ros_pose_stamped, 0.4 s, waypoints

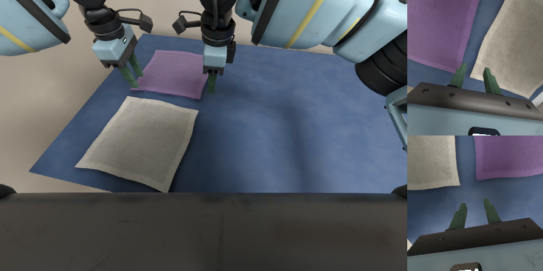R 546 -24 95, 4 3 -100, 100 -9 3, 39. L 569 205 95, 3 -4 -100, -100 9 -3, 39. Base. Head 0 61. Camera 215 0 372, 48 0 -87, 0 -100 0
right_pose: {position: {x: 0.5463, y: -0.0239, z: 0.0950}, orientation: {x: 0.739, y: 0.674, z: 0.024, w: 0.001}}
right_gripper: {position: 0.0391}
left_pose: {position: {x: 0.5691, y: 0.2053, z: 0.0947}, orientation: {x: 0.673, y: -0.739, z: 0.024, w: 0.001}}
left_gripper: {position: 0.0392}
base: {forward: 0.0000, left: 0.0000, turn_left: 0.000}
head: {pan: 0.001, tilt: 1.065}

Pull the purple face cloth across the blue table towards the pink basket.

right_pose: {position: {x: 0.5820, y: 0.0360, z: 0.0503}, orientation: {x: 0.761, y: 0.649, z: 0.015, w: 0.012}}
left_pose: {position: {x: 0.6206, y: 0.2603, z: 0.0513}, orientation: {x: 0.648, y: -0.761, z: 0.013, w: -0.011}}
base: {forward: 0.0000, left: -0.0001, turn_left: 0.000}
